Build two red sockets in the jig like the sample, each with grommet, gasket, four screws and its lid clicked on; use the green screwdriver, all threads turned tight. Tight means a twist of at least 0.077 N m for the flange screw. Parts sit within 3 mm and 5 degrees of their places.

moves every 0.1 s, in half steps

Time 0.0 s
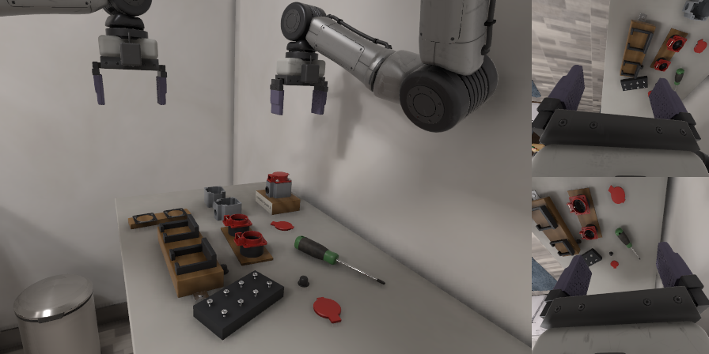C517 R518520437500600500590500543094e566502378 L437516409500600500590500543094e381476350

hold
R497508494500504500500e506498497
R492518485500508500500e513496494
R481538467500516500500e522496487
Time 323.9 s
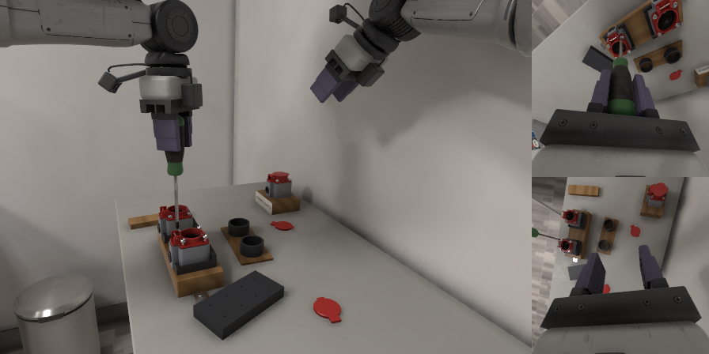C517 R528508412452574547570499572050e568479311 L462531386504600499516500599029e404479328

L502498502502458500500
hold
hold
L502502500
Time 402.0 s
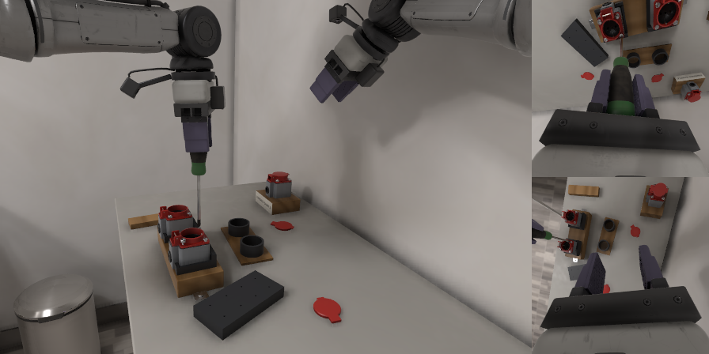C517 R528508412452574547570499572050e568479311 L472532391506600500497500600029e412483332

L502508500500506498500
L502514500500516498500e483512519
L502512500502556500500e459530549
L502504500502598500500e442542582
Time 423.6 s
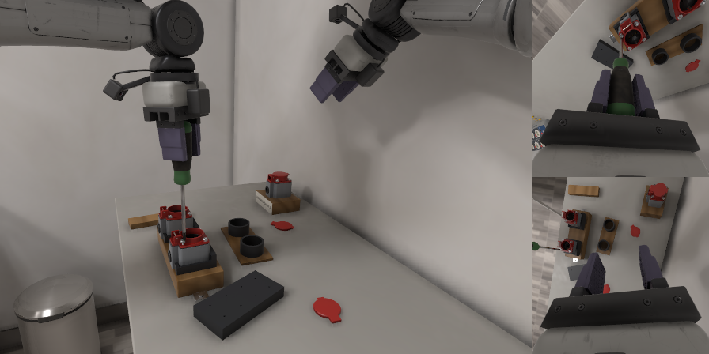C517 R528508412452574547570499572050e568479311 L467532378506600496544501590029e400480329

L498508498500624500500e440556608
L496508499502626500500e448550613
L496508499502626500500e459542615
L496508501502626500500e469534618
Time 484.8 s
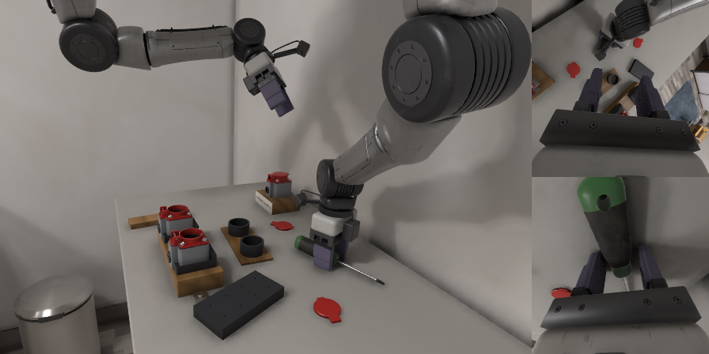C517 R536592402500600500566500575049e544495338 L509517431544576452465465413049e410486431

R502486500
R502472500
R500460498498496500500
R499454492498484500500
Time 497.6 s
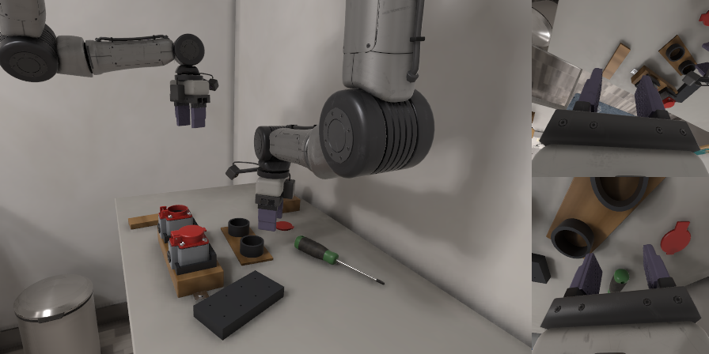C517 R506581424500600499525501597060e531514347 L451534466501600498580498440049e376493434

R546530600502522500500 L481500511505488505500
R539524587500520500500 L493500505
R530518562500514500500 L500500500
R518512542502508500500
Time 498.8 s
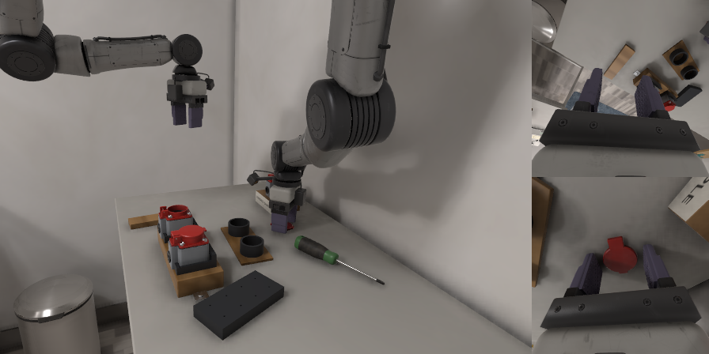C517 R514592442500600500538500592060e528511369 L449534467500600500581500442049e375492433

hold
hold
R500500500500500500473
hold
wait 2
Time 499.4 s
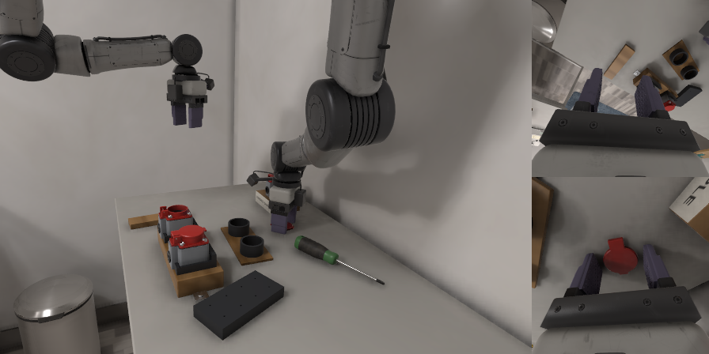C517 R514592442500600500538500592060e528511369 L449534467500600500581500442049e375492433

hold
hold
hold
hold
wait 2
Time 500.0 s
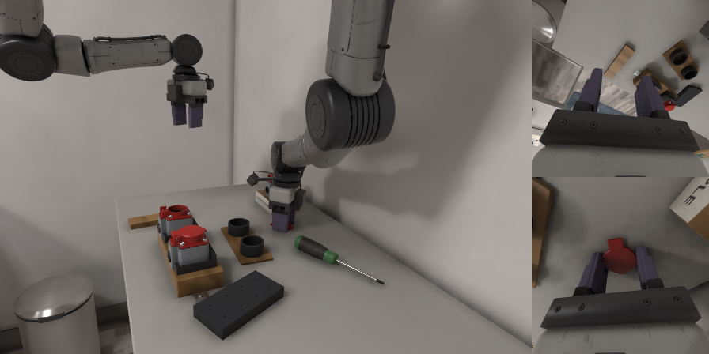C517 R514592442500600500538500592044e528511369 L449534467500600500581500442049e375492433

R498494500
R493486497500498500500
R478472489500490500500
R461462480500482500500
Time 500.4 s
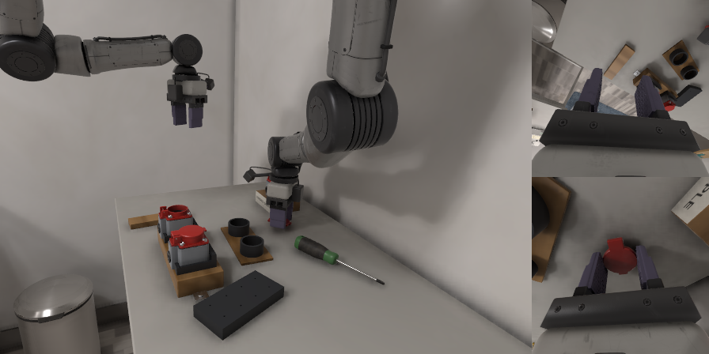C517 R511588441500600500534500594043e528512367 L449534467500600500581500442049e375492433

R436454467500474500500
R418450456498468500500
R405448450498462500500
R401450450500460500500
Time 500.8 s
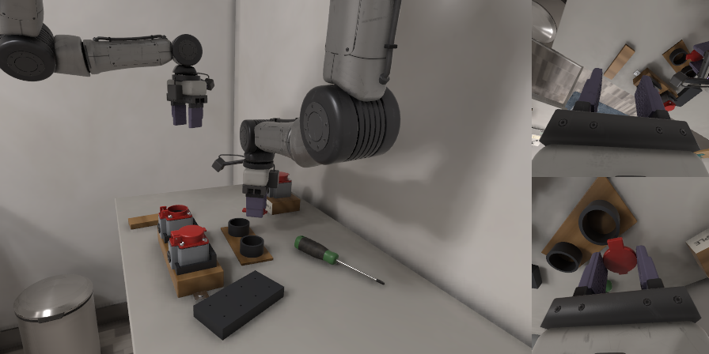C517 R494577431500600500510500599043e526513359 L449534467500600500581500442049e375492433

R399452449500458500500
R399454447500458500500e468502475
R397456447498458500500
R397460447498458500500
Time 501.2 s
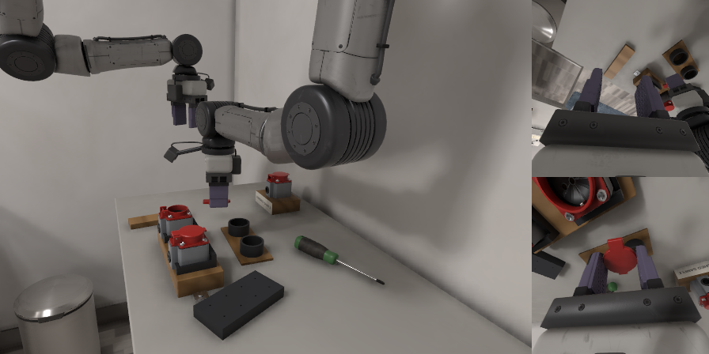C517 R473568420500600500480500598043e520514354 L449534467500600500581500442049e375492433

R406468454500462500500
R417476458500466502500
R436484467500474502500
R460490478500484500500
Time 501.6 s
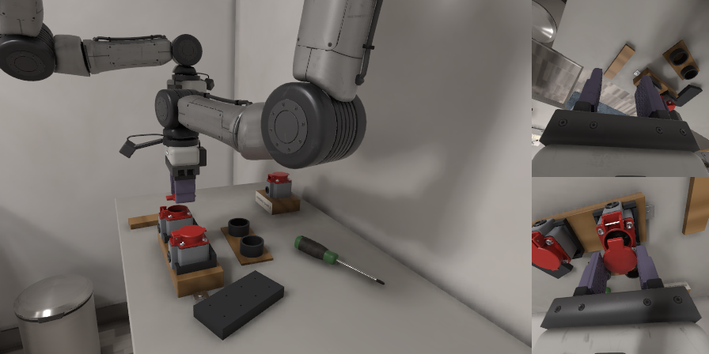C517 R457563412500600500459500591043e514514353 L449534467500600500581500442049e375492433

R482496491498492500500
R493500497
hold
hold
R500508498
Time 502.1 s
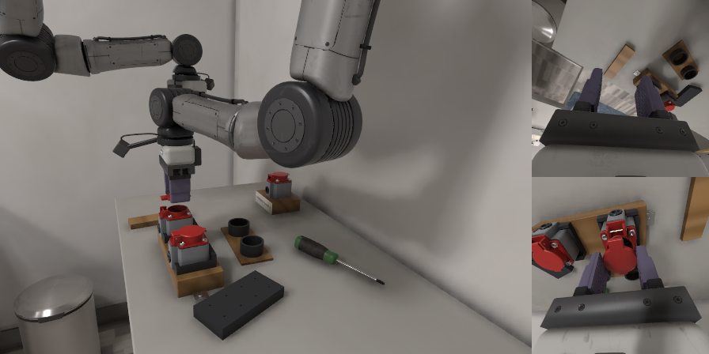C517 R456563411500600499457500590043e513513353 L449534467500600500581500442049e375492433

R498516498502502498500
R498522498
R498522500
R502520500
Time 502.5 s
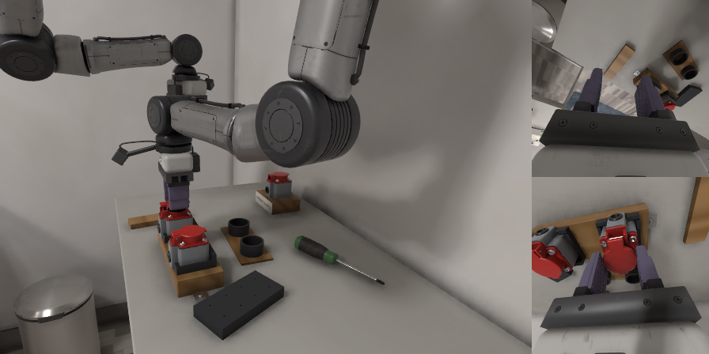C517 R455567411501600500457500590043e512513353 L449534467500600500581500442049e375492433

R502514502
R500512500
R500512500
R500516500
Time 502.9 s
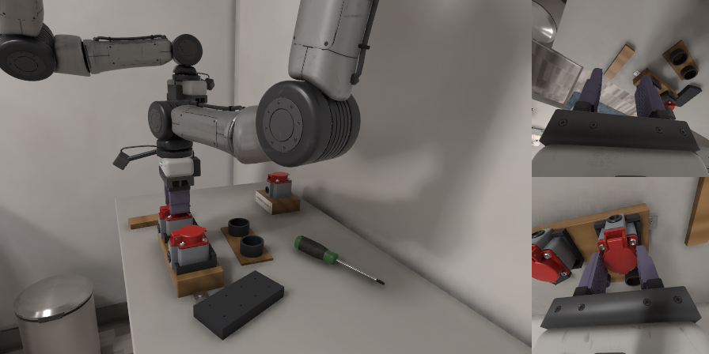C517 R455568411500600500457500591043e512513353 L449534467500600500581500442049e375492433

R500518500
R500518500
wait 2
R500510500
R500502500500500500514
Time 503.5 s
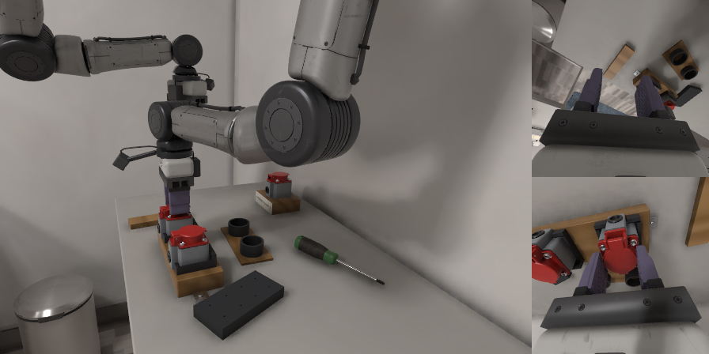C517 R455569411501600500457500590044e512513353 L449534467500600500581500442049e375492433

R500500500
hold
hold
hold
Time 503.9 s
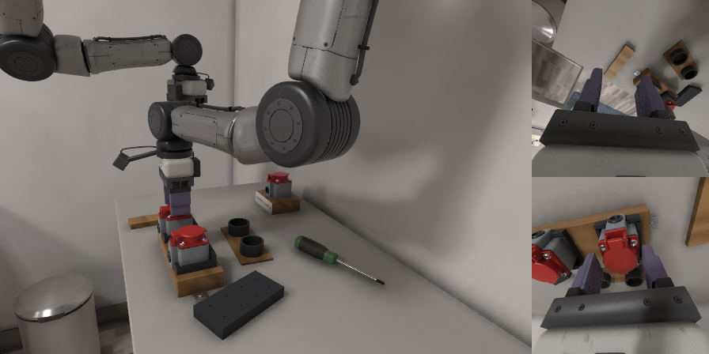C517 R455569411501600500457500590058e512513353 L449534467500600500581500442049e375492433

hold
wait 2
R500492500 L500500500500500500540
R500482500 L500500500500500500540
R500468500 L500500500500500500540
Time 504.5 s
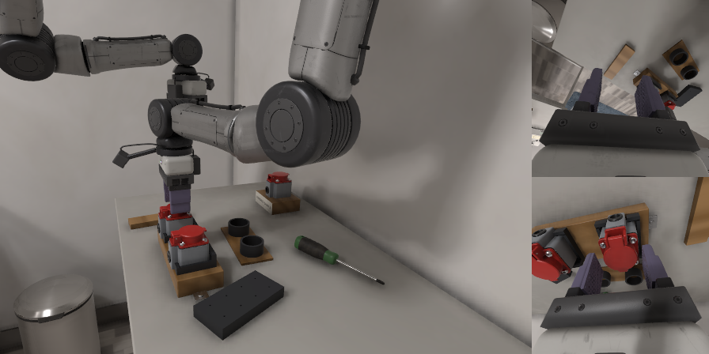C517 R455567411501600500457500591058e512513353 L449534467500600500581500442053e375492433

R500452500500500500537 L500500500500500500540
R500434500 L500500500500500500532
R500422500
R500420500e490500500
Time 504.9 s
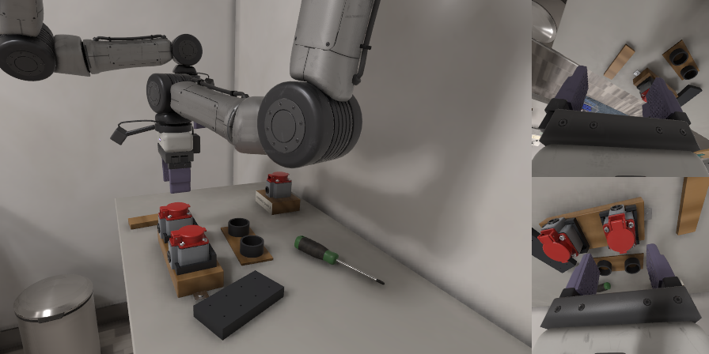C517 R455554411500600500457500591073e513513353 L449534467500600500581500442089e375492433

R500424500
R500442500
R500460502
R500482500
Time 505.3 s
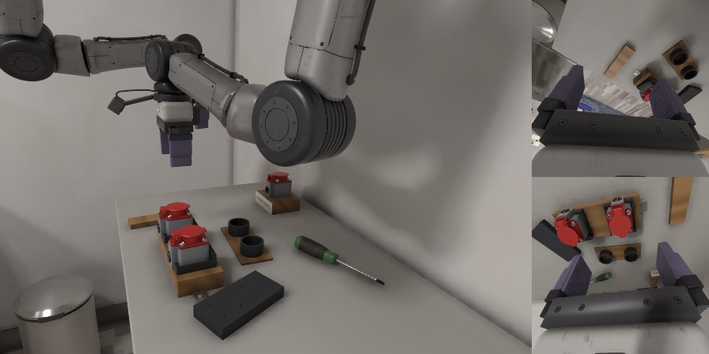C517 R456541411501600500457500591094e511513354 L449534467500600500581500442094e375492433

R498494500
hold
hold
hold
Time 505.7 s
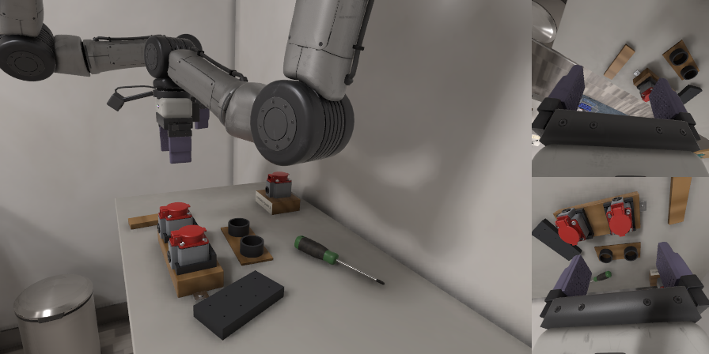C517 R455540411501600500457500590094e511513354 L449534467500600500581500442094e375492433

hold
hold
hold
hold
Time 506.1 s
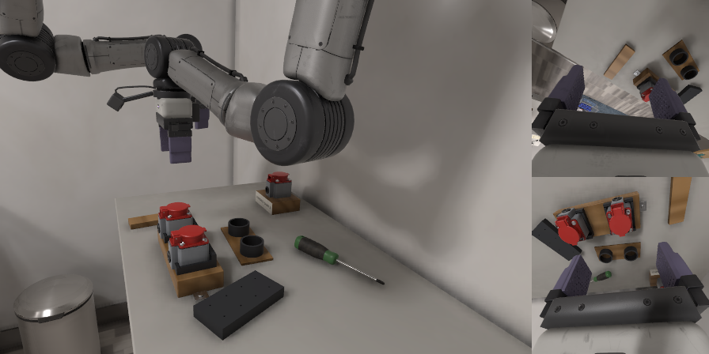C517 R455541411501600500457500590094e511513354 L449534467500600500581500442094e375492433

done
